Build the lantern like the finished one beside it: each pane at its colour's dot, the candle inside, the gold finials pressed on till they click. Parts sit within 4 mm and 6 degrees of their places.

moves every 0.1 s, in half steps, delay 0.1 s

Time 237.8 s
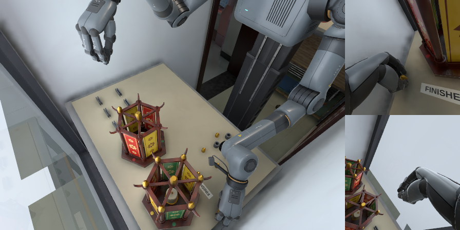C552 R459576359496599485453485413000t517541623i524553625m506550624r487541561e508584450 L550678286499600497521504598014t517467623i525436624m506437624r487460565e627618366

Lt500497500i500505500m500504500r500500501
Lt500496500i499506500m500505500
Lt500501500m500499500
Lt500495499i500502499m500502499r500500499
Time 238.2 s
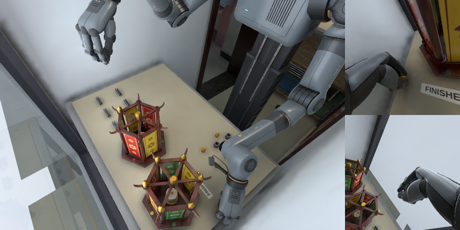C552 R459576359496599485453485413000t517541623i524553625m506550624r487541561e508584450 L550678286499600497521504598011t517467624i525440625m506440625r487460567e627618366

Lt501490497i500503498m500504498r500500497
Lt501491498i500501499m500503499
Lt501492498i500503499m500503499r500500497
L500498500i500504499r500500497
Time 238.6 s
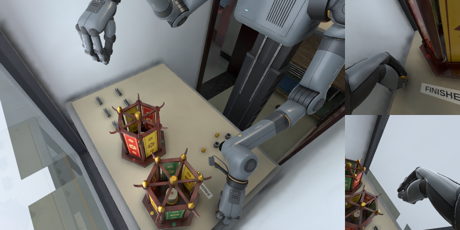C552 R459576359496599485453485413000t517541623i524553625m506550624r487541561e508584450 L550678286499600497521504598009t517466624i525441625m506440625r487460564e627618366

L500494500m500504498r500500497
L500480500r500500497
L496464503r500500497
L486452512
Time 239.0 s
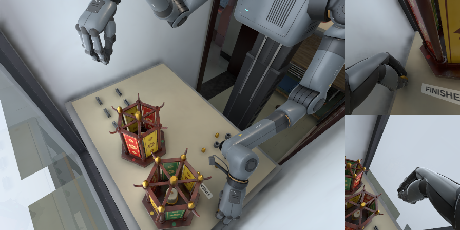C552 R459576359496599485453485413000t517541623i524553625m506550624r487541561e508584450 L550676286499600497521504598009t517466624i525441625m506440625r487460561e627618366

L477444522500502500500r500499498
L479424520500506500500
L486406512500508500500
L493396505500510500500t501491497r500499499e503492481
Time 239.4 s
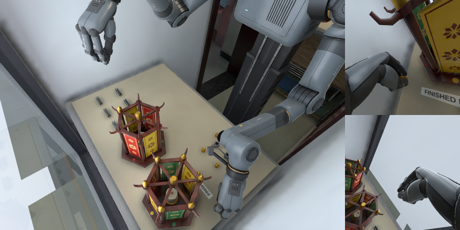C552 R459576359496599485453485413000t517541623i524553625m506550624r487541561e508584450 L546663289498600496523504597009t517466624i525441625m506440624r487459558e627618367

L498394500500512498500t501490497i500505498m500505498
L500392498500512498500t501489496r500499499
L500394500500510500500r500499499
L493396505500512500500m500506498
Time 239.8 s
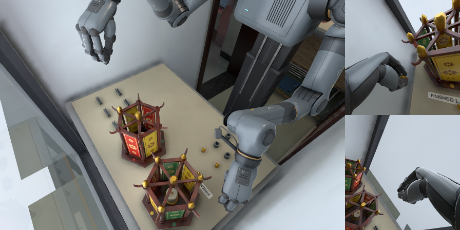C552 R459576359496599485453485413000t517541623i524553625m506550624r487541561e508584450 L545640290498600496531504595008t517465623i525441625m506440624r487458557e627616363

L482400511500514500500t501491497m500505498
L463418524500514500500t501493498i500504499m500504498
L445440535500512500500
L427466548500512500500
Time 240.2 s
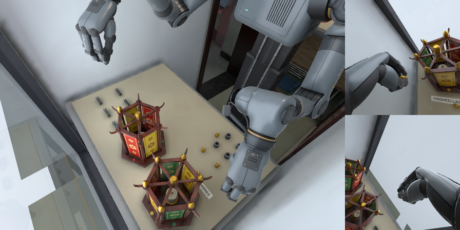C552 R459576359496599485453485413000t517541623i524553625m506550624r487541561e508584450 L541619293498600496540505591009t517465623i525441625m506440625r486457556e621613357

L416484556500512500500e451486498
L410496561500512500500
L410500559500512500500t501492498
L412500559500512502500t501493498
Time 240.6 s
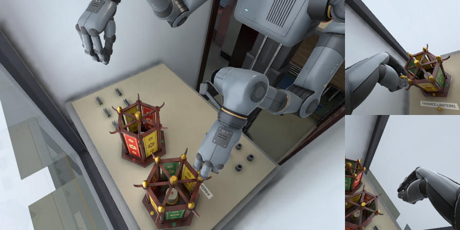C552 R459576359496599485453485413000t517541623i524553625m506550624r487541561e508584450 L523614304498600496549505587009t517466623i525441625m506440624r486457556e610610357

L412498561500512502500t501491498e453478499
L412500561500512502500t501493498e456470489
L412500559500510502500t501492498e455466485
R500500500 L412500559500510502500t501491497i500505498m500505498e451460487
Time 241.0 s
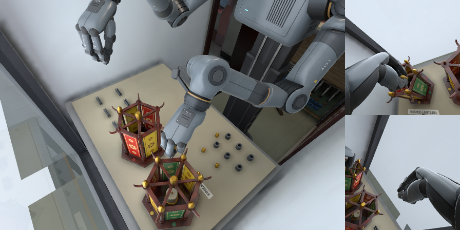C552 R459576359496599485453485413000t517541623i524553625m506550624r487541561e508584450 L504614317497600496556505583009t517466623i525441625m506440624r486457556e599605357

L414500558500512500500t501490497e453456485
L421514553500514502500t501489497m500506498e457462495
L434530545500512502500e469470497
L458538531500510502500e484484499
